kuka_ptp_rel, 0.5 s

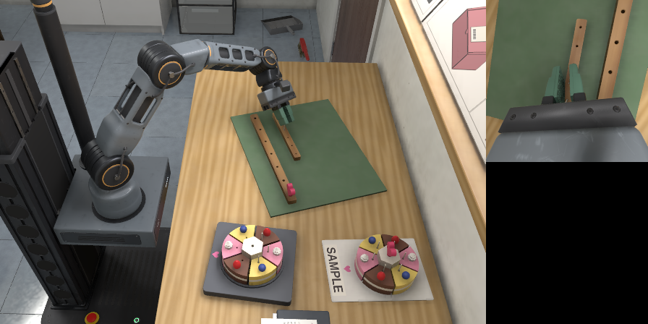R joints -37 33 83 -47 73 -71, 553 205 65, 41 -57 -71, -81 -59 0, 12. Torso joints 283. Base. Camera 467 -886 1002, -3 70 -72, 100 4 0

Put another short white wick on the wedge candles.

PTP_REL {A1 0.00, A2 0.46, A3 0.55, A4 -0.25, A5 -0.68, A6 0.81}
GRIP(0.0)
